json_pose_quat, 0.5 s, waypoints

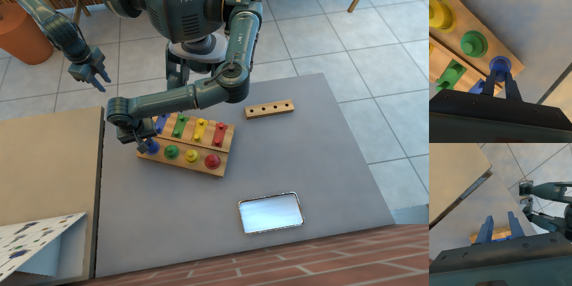R 361 -201 172, 0 0 -100, -100 -3 0, 32. L 503 -2 85, 0 -1 -100, 53 -85 1, 20. Base. Camera 694 323 728, -36 -13 -92, -28 96 -3
{"right": {"position": [0.361, -0.201, 0.172], "rotation": [0.001, 0.718, -0.696, -0.001], "gripper": 0.032}, "left": {"position": [0.503, -0.002, 0.085], "rotation": [0.004, 0.960, 0.278, -0.003], "gripper": 0.020}, "base": [0.000, 0.000, 0.000]}

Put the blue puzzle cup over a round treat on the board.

{"left": {"position": [0.503, -0.002, 0.073], "gripper": 0.012}}
